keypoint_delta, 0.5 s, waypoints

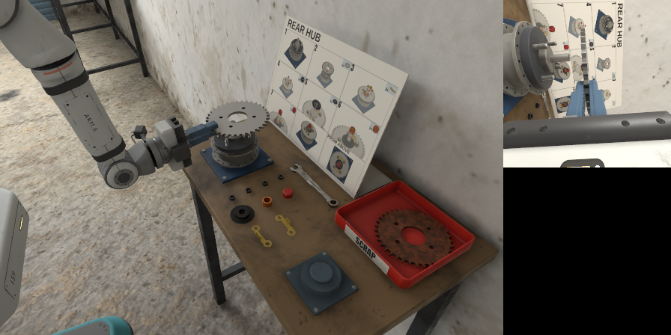R -111 462 685, 84 -4 54, -3 -100 -2, 6. Base. Camera 605, -3 65 76, 100 4 0

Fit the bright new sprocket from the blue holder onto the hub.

R480522538506499488507511489 B500500500
